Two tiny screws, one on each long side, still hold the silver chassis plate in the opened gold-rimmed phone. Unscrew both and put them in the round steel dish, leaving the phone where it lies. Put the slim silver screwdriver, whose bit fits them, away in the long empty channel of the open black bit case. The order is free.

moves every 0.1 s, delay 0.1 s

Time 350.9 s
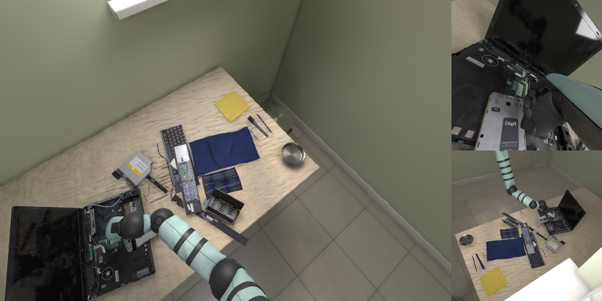C568 R400696242494600503401495486000t516540608i521550609m505544568r488541560l473539554e500643215

hold
hold
hold
hold
R500501501499496499500i500499499m500500501r500500501l500500501
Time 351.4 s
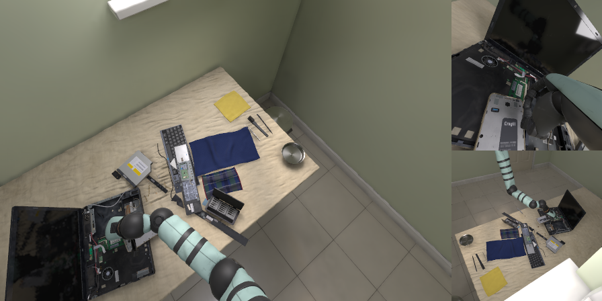C568 R400695242494600503401495486000t516540608i521550609m505544568r488541560l473539554e500643215

R501502501499493499500t500497500i500504500m500500503r500499503l500499502
R501502502499490498500t500493501i501509501m500500505r500499505l500499504
R502503501499487497500t500492501i501510501m500500505r500499505l500499504
R501501503499487497500
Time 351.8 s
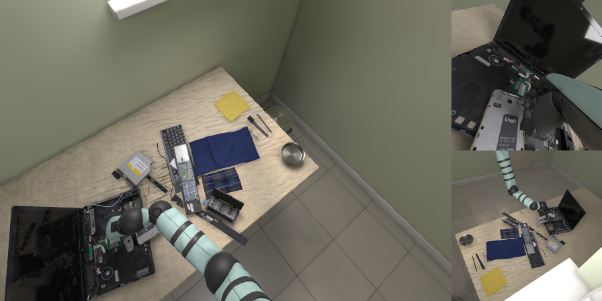C568 R400697242497600501404497474000t516536608i522556610m505544572r489540564l473538557e496641219

R502502502499488497500r500500501
R501503501499491498500
R500503500
R500502500500499499500
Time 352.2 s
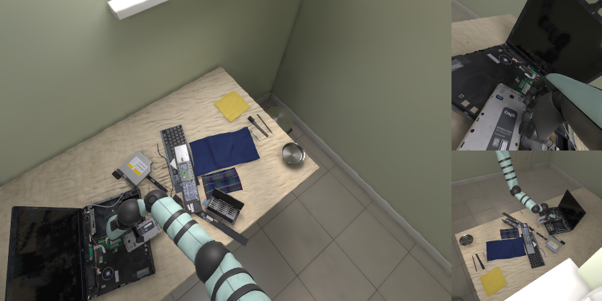C568 R401697243500600500409500459006t515531609i522561610m505544574r489540566l473538559e491636225

R501502499
hold
R500501500
hold
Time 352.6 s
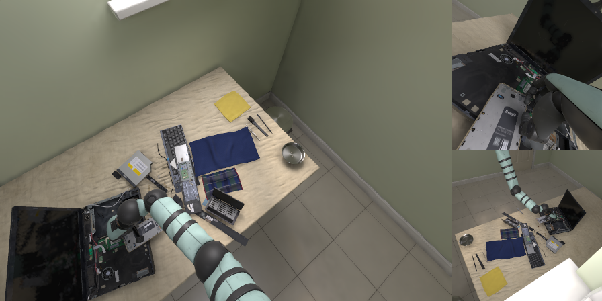C568 R401698243500600500409501459006t515531609i522561610m505544574r489540566l473538559e490636226

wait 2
R500501500
R500502501
R500502500
R500501500
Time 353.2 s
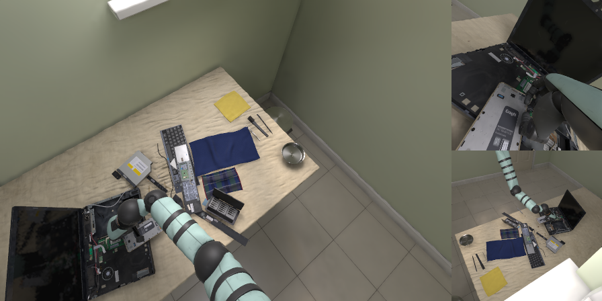C568 R401699243500600500409501459006t515531609i522561610m505544574r489540566l473538559e490636226

R500501500
hold
R500501500
hold
